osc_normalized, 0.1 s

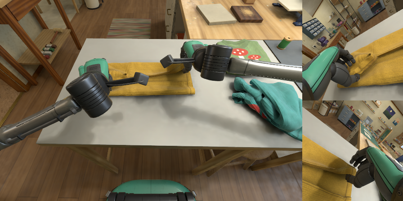R 551 -123 891, 34 0 -94, 94 0 34, 33, tips 15 23 124, 21 72 125, 4 70 125, -13 67 121, -28 69 110. L 465 144 895, 35 11 -93, -89 -29 -36, 33, tips 15 -23 125, 21 -71 125, 4 -69 125, -13 -68 122, -28 -70 109. Base. Head 0 46. Camera 153 0 1240, 56 0 -83, 0 -100 0

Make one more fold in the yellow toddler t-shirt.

[-0.007, -0.001, 0.005, 0.000, 0.009, 0.000, 0.31, 0.000, 0.000, 0.000, 0.000, 0.000, 0.000, 0.000, 0.000, 0.000, 0.000, 0.000, 0.000, 0.000, 0.000, 0.000, -0.007, -0.004, 0.005, -0.005, 0.016, -0.001, 0.31, 0.000, 0.000, 0.000, 0.000, 0.000, 0.000, 0.000, 0.000, 0.000, 0.000, 0.000, 0.000, 0.000, 0.000, 0.000, 0.000, 0.000, 0.000, 0.000, 0.000]
